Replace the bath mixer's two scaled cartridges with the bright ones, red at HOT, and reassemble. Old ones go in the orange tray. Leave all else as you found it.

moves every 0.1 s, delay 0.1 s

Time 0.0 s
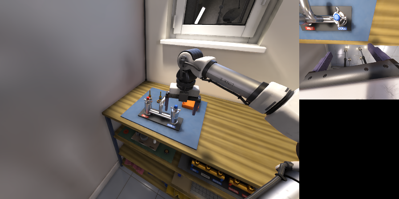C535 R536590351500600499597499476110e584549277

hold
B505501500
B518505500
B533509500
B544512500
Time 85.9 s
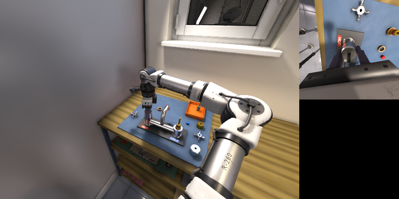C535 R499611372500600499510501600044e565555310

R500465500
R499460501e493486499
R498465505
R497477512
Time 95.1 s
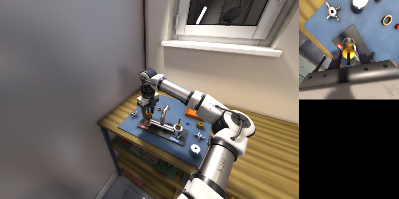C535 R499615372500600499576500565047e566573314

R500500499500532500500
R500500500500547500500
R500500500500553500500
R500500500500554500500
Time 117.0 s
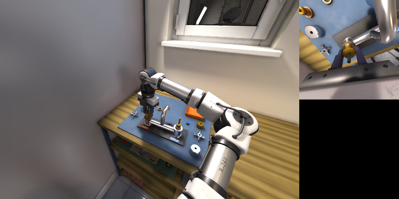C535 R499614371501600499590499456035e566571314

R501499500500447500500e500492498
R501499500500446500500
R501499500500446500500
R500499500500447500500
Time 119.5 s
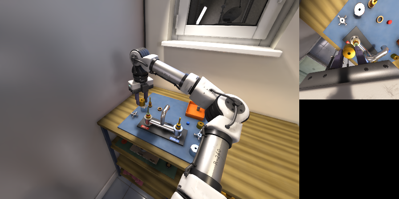C535 R485599372500600499587500549035e555562321

R468544502500507500500
R474547502500508500500
R480548501500508500500
R488545500500506501500
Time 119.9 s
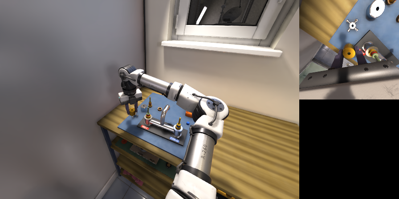C535 R474619373501600499592500539035e549570326

R495538500501505501500
R499525500
R500514500
R500506500
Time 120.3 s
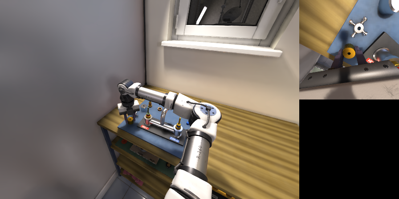C535 R472630373500600500594500535035e550576327

hold
hold
R501502500499500500515
R501501500
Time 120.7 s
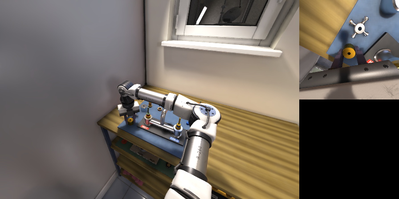C535 R472631373500600499594500535035e550576327

hold
hold
hold
hold
R500495500
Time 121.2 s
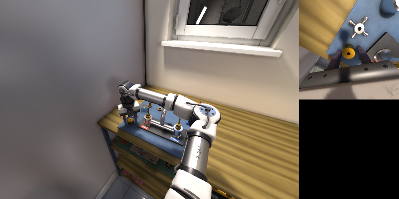C535 R473631373500600499594500535050e550576327

R500486500
R500473500
R500460500
R504453500
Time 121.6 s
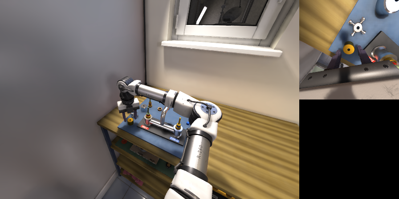C535 R473620373500600499594500535050e549571327

R509450500
R517453499
R526459498
R535468498
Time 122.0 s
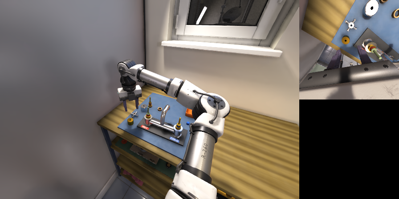C535 R481599373500600499594500535050e552562323

R544479498
R543492497
R535503498
R523515499
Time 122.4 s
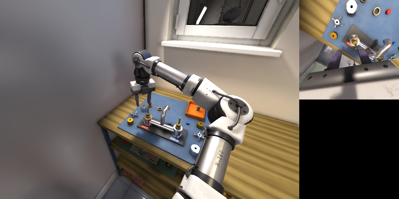C535 R497597372500600499594501535050e562561315

R512527500
R504530500
R501524500
R500514499
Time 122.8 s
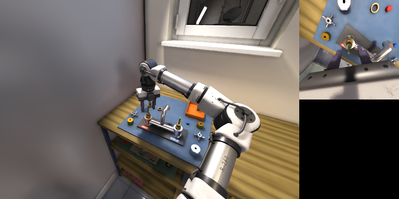C535 R499607371500600499594500535050e566567314

R499506500
hold
R500500500
hold
